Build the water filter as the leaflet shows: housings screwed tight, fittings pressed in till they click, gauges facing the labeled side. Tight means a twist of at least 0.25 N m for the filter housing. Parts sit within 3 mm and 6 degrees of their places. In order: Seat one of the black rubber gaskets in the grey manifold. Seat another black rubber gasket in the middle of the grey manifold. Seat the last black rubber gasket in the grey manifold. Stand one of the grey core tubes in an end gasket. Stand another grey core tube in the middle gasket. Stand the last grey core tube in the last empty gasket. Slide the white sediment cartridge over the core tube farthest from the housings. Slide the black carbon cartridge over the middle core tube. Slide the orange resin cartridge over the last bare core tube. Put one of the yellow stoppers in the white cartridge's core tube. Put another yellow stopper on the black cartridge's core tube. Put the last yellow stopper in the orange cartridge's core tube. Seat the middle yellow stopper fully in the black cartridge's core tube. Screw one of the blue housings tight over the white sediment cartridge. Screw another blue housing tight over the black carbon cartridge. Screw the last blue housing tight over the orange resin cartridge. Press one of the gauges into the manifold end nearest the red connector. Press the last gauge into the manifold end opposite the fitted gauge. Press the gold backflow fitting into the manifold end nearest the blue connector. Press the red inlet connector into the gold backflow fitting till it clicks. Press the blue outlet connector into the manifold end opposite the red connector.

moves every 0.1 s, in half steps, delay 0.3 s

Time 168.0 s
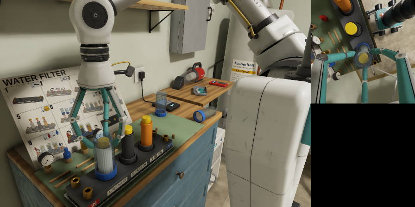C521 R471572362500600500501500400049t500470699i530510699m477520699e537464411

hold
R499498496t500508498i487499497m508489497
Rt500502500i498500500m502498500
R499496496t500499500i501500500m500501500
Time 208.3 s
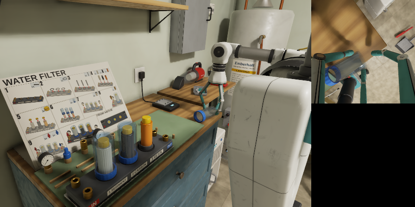C521 R575603485500600500595500470057t500464699i528516698m469519699e653533442

Rt500501500i502501501
Rm501497500
Ri501501500
Rm501498500
R501494496
R499476496t500503500i499499500m503496500
R497456495t500504499i497498499m504495499
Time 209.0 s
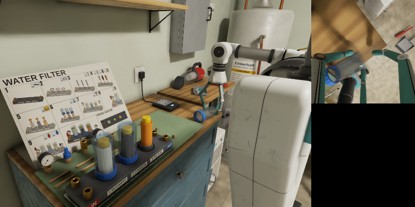C521 R575602485500600500595500470060t500463699i530518699m468519699e653533442

R493440493m505495498
R490436488i499499500m503496499
R487436483t500502500i501501501
R481438480i502501501m501497500
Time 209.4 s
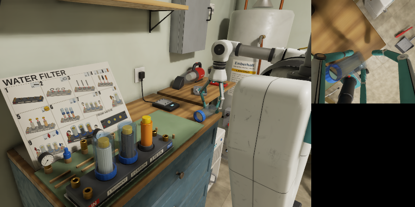C521 R575599485500600500595500470058t500464699i529517699m468519700e653533442

R476440477t500501500
R473442472i501501500m501498500
R471448470i501501500
R468452465i501501500
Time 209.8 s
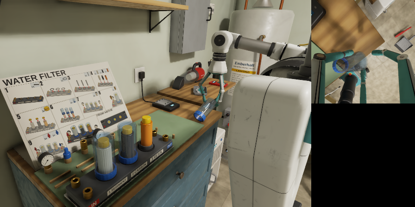C521 R572589483500600500595500470059t500463699i529517699m468519700e652531443

R464456463t500502500i499499500m504497500
R461462460t500504500i498498500m505496499
R459468458i497498499
R457474457
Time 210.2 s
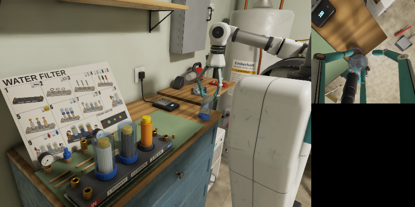C521 R568581478500600500595500470060t500463699i530518699m468519700e649528445

R455478457i500501500m503496499e480474510
R457484457t500503499i502501500m502497499
R470484468t500502499
R483484481i502501500
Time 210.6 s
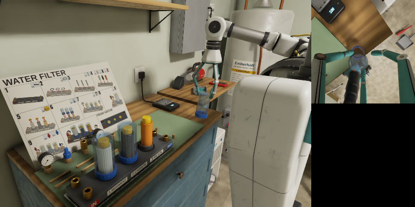C521 R561577472500600500595500470057t500464700i528516699m469519700e645524448

R494486491m502497500
hold
Rt500504500i497499500m505495499
Rt500505500i496498500m506494499
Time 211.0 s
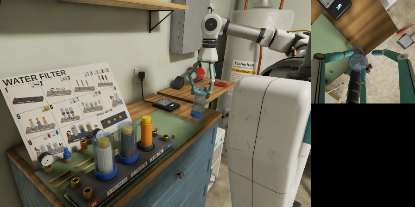C521 R556575468500600500595500470059t500463699i530517699m468519699e641520449

Rt500504500i497498500m505495499
Ri500499500m504495499
R494492489500492500500t500502499i502501500m502496499
R479484474500478500500i503502500m502497499
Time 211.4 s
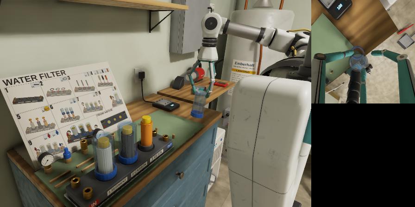C521 R556574468500600500595500470057t500464700i527516699m469519700e641520450

R462474454500462500500
R448466439500448500500t500502500
R440462430500440502500
R437458427500434502500t500503500i499499500m504496499
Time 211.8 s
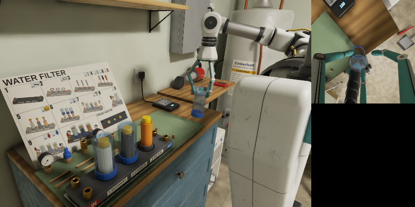C521 R555573466500600500597500476059t500464699i529517699m468519700e641519450

R437458425500432502500t500504499i498499500e451456513
R437458425500432502500
R437458425500434502500t500503500i500500501m503496500
R437458423500434502500t500502500i501501500m502496500
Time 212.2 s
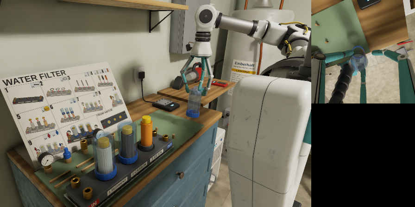C521 R545567456499600500600501509059t500463699i529517699m469519699e633513453

R437458425502434500500m502497500
R437458425502434500500i501501500
R437458425500434500500t500502500e430454503
R435458424500434502500i501500500
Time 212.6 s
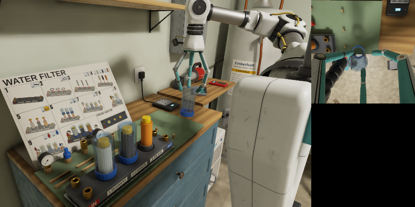C521 R535561444499600500589501545059t500464699i529517699m468519700e623505455

R435458424500434502500i501500500m502498499
R437458425500432502500
R437460425500432500500
R437458425500432500500e422466491
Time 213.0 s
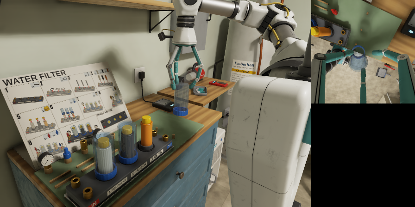C521 R525555433499600500567500574059t500463700i530517699m468519700e611497456

R437458425502434500500e421468489
R437458425502434502500e419470485
R437460423502434502500e420472483
R435462423500434502500e418476480
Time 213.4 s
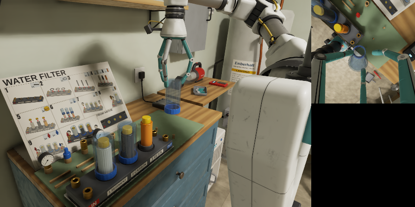C521 R514549422499600500535500594060t500464700i530517699m468519699e597491455

R435468423500432500500e417478478
R433478422500430500500
R437488425502434500500
R444496432502442502500
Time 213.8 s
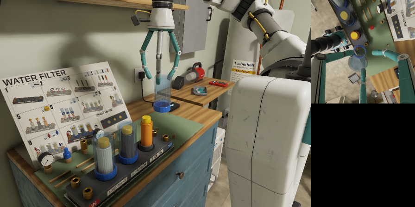C521 R504543410498600500499500600060t500464700i530517699m468519699e583485452

R459498449502456502500
R477498469
R490498486500488500500
R499498494
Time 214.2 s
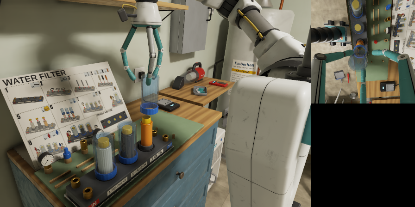C521 R494541399498600501464499593060t500464700i530517699m468519699e569483448

hold
hold
hold
hold
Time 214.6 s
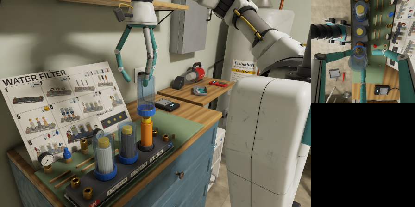C521 R492541396498600501457499590060t500464700i530517699m468519699e564483447

hold
R500498498
hold
hold
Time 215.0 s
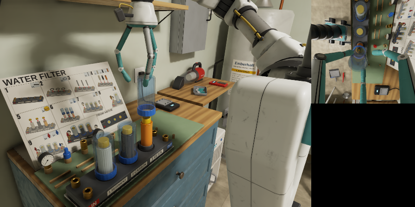C521 R492541396498600500457499590060t500464700i530517699m468519699e564483447

R501506496
R499516494
R499532494
R499544496e502516511
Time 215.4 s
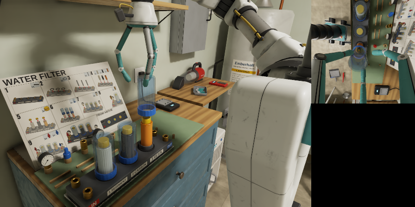C521 R492541397498600500457499590060t500464700i530517699m468519699e565483447

R501556496
R501564496
R501570496
R501570496
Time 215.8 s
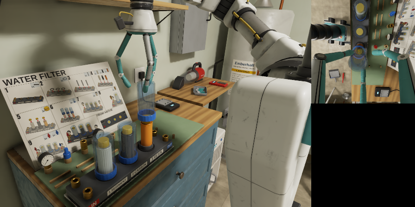C521 R492546396498600501457499590060t500464700i530517699m468519699e564485448

R499568496
R501562496
R501552496e498522510
R501540496
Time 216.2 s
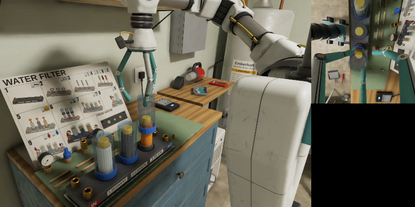C521 R492558396498600501457499590060t500464700i530517699m468519699e563489450

R501530496
R501524496
R500518498
R498512498
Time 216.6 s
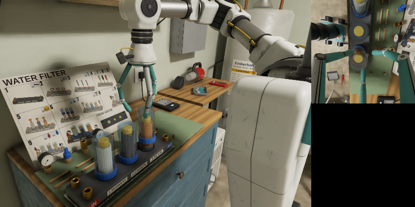C521 R492566396498600501457499590060t500464700i530517699m468519699e562493452

hold
hold
hold
Rt500501500m502498500
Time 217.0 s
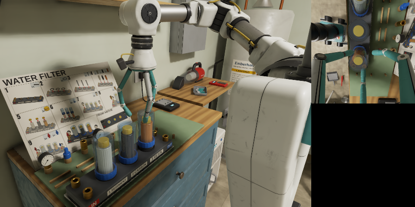C521 R492569396498600500457499590060t500464700i530517699m468519699e562495452

Rt500501500m501499500
Rt500499500m499500500
R501498496t500498500i501501500m499501500
Rt500497500i502501500m498501500
Ri503501500
Ri502501500
R509498498t500499500i502501500m500499500
R517500497500498498500m501499500
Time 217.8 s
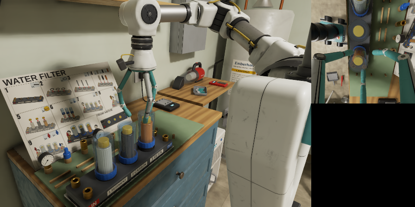C521 R492570396498600500457499590065t500462700i532518699m465521700e562495452

R525500497499484496500
R527498497499466496500
R521498498499432496500e510522512
R511498496500402498500e502524511
R505500497500380498500e496532511
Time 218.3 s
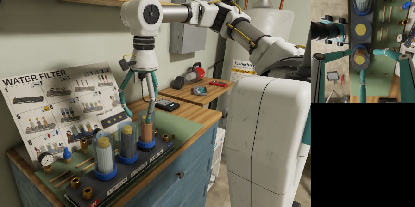C521 R494570396499600500455499589066t500461700i534519699m465520700e563495453

R501498496500372500500
R501500496500370500500e494532509
R500498498500376500500
R501498496500408500500
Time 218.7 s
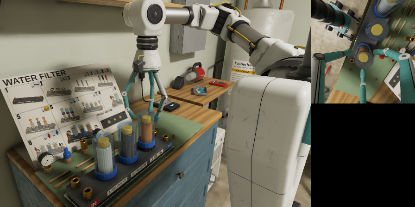C521 R497570396500600500420500561066t500461700i534519699m465520700e563498454

hold
hold
R498498498502494500500
hold
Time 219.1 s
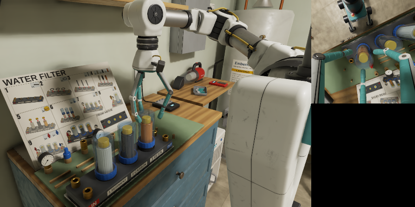C521 R497570396500600500400500498066t500461700i534519699m465520700e562503456

hold
R501498496500504500500t500505500i496498501m505497500
R501498496500508500500
R501498496500522500500t500505500i496498500m505497500
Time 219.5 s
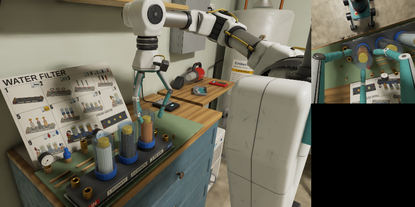C521 R497570396500600500401500489066t500461700i534519699m465520700e562504456

R501498496500540500500t500505500i495497500m505497500
R501498496500576500500t500505500i495497500m505497500e511484498
R501500496500612500500t500505500i495498500m500499500
R501500496500638500500t500503499i496498499m504496499e516468493
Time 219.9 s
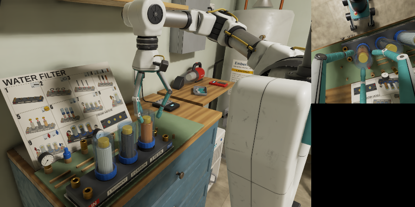C521 R497570396500600500400500493056t500466700i530517700m470517700e562504456

R500500498500650500500t500508498i489495497m511492497
R500498498500654500500t500512497i482490495m519488495e520464492
R500498498500654500500t500513496i480490494m519487494
R500498498500656500500e517460487
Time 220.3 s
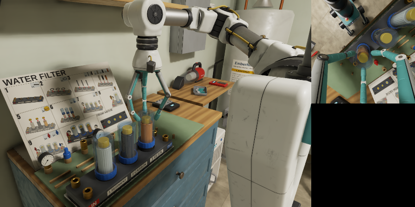C521 R497570396500600500409500543052t500470700i528516700m471518700e563500455

R501498496500656500500t500513497i479491494m517488495
R503498496500656500500i480492494m517489495e519458485
R503498496500656500500
R503498496500656500500e518456481
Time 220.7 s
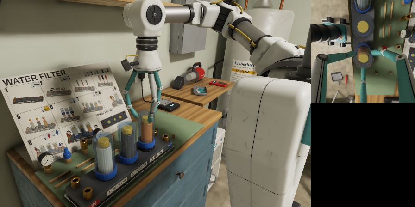C521 R497570396500600500472500596049t500471699i528514700m473517699e565494453

R503498496500656500500i479493495
R503498496500654500500e517454477
R503498496500654500500
R503498496500654500500e514450470
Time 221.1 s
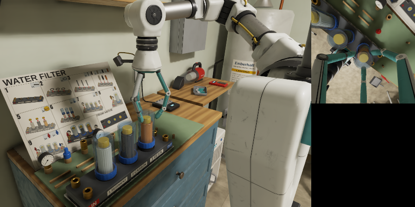C521 R496570396500600500554500584049t500470699i528514699m474517699e567487450

R505498495500656500500i478494494
R503498494500656500500
R503498494500656500500e511448461
R503498494500656500500
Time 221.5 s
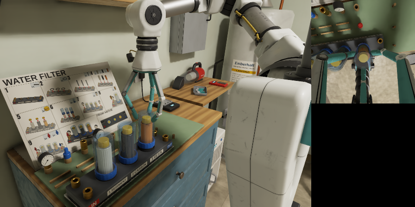C521 R496570396499600500599501514049t500470699i528514699m473516699e568480446

R503498494500656500500
R503498493500656500500e505468472
R501498494500656500500i480494495m519492495e502488490
R501498494498654500500e500502502
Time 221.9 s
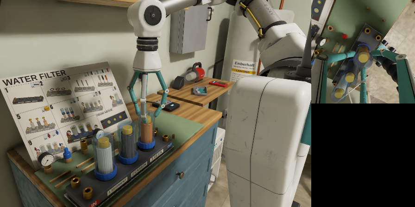C521 R496570397499600500575501434049t500470699i527514699m472516699e570471439

R501498494498646500500e500498498
R501496494500608500500
R499496494500562500500
hold
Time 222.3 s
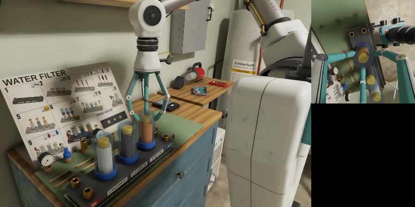C521 R497571397500600501500501400049t500470699i526515699m472516699e570467436

hold
hold
hold
R499496494500496500500t500507499i490496498m510496498
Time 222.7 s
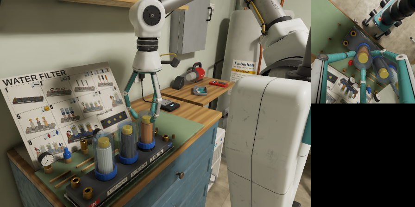C521 R497571396500600501454500411049t500470699i526515699m472516699e570465434

R499496494500490500500t500501500i500500501m500500501
R499498494500478500500t500499500i501501500m499501500
R499498496500460500500t500499500i501501500m499501500
R499498496500424500500t500499499i502501499m499502499
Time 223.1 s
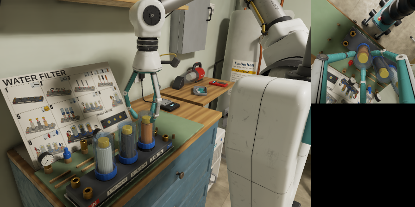C521 R497571396500600500454500411050t500470699i526515699m471517700e570465434

R498498498500390500500t500498500i503501500m498501500
R498498498500366500500t500498500i503501500
R498498498500354500500m500501500e496556544
R500498498500352500500m501500500
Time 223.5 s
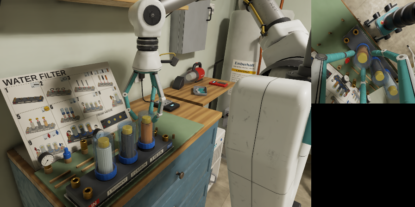C521 R497570396500600500478500402055t500467699i528517699m469518700e570467436

R501498496500350500500t500499500
R501498496500350500500i501501500
R498498498500350500500e494550531
R498498498502350500500
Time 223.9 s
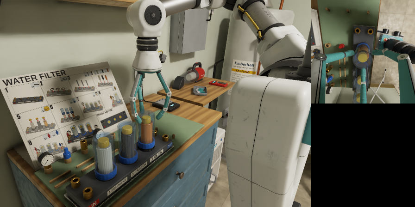C521 R497570396500600500554500416058t500465699i530517699m469519700e569476443

R498498498502350500500
R501498496500350500500e495546526
R500500498500350500500t500499500
R500498498500352500500
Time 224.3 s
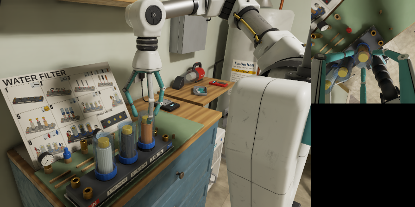C521 R497570396500600500599500483059t500465699i531518699m469518700e567484448

R501498496500350500500e494542519
R499498496500350500500
R501500496500350500500
R501498496500350500500e493540515
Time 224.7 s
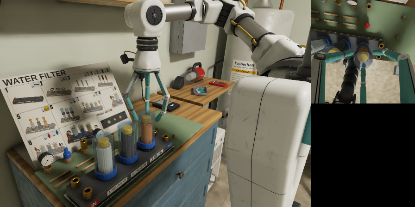C521 R497570396500600500579500561059t500464699i531518699m469518700e566491452

R500498498500350500500
R500498498500350500500
R499500496500350500500e490540510
R499498496500350500500
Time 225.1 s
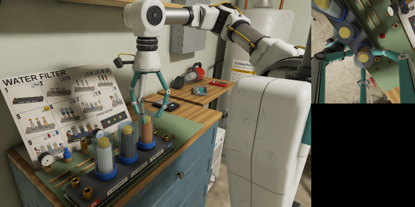C521 R497570396500600500509500600060t500464699i531518699m469518700e564498454

R499498496500350500500e494532509
R501498496500350500500
R500498498500358500500
R501498496500396500500
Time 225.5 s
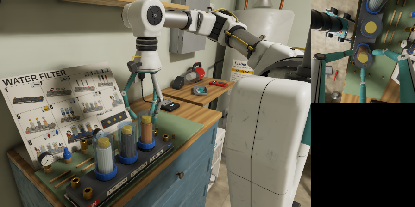C521 R497570396500600499432501574060t500464699i531518699m469518700e562503456

hold
hold
R501498496502494500500
hold
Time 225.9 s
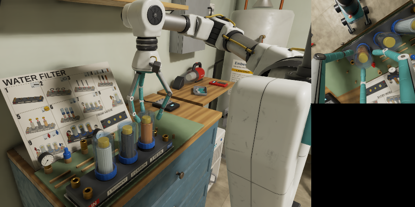C521 R497570396500600499401500512060t500464699i531518699m469518700e560509457

hold
R498498498500502500500t500505500i496498500m505497500
R498498498500508500500
R498498498500520500500t500505500i496498500m505497500
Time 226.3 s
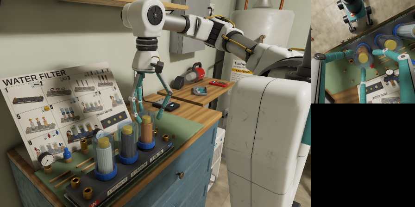C521 R497570396500600500400500506060t500464699i531518699m469518700e560509457

R501498496500540500500t500505500i496498500m500500499e510488500
R501498496500574500500t500503500m504497499
R501498496500608500500t500508498i490495498m511492497
R501500496500634500500t500513496i483491495m519488495e515474497
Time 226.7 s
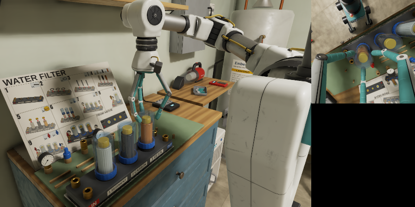C521 R496570396500600500401500512052t500468699i528516699m472517700e560509457

R501500496500644500500t500513496i481490494m519488494
R501498496500648500500i482491495
R501498496500650500500m518488495e518466493
R500498498500650500500
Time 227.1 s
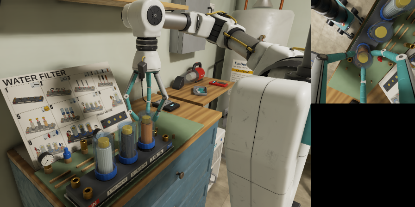C521 R497571396500600500423500564049t500470699i527515699m473516699e561506456

R501498496500650500500i481491495
R501498496500650500500e516466491
R501498496500650500500
R501498496500650500500e517460487
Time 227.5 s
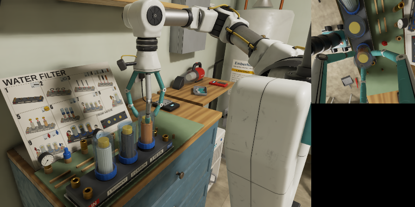C521 R497571396500600500495500600049t500470699i527515699m473516699e563500455

R501498496500650500500
R503498496500650500500
R503498496500650500500i481493495m517488495e515462485
R501498496500648500500
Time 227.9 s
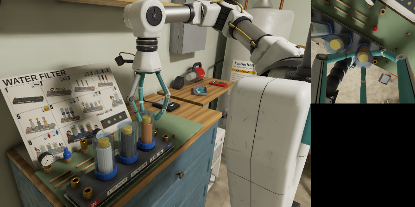C521 R496571396500600500570500572049t500470699i527515699m473516699e565494453

R501498496500648500500e514454478
R501498496500650500500
R501498496500650500500
R501498496500650500500e513456474
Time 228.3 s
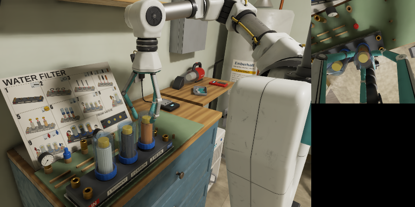C521 R496571396500600500600500498049t500469699i527515699m473515699e566487450

R501498496500650500500
R501498496500650500500
R501498496500650500500e511450463
R501498496500650500500m518490495
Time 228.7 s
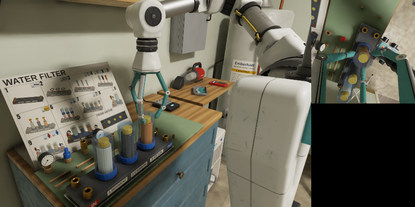C521 R496571396500600500566500425049t500469699i527515699m473515699e568480446

R501498496502642500500
R501498496502604500500
hold
hold
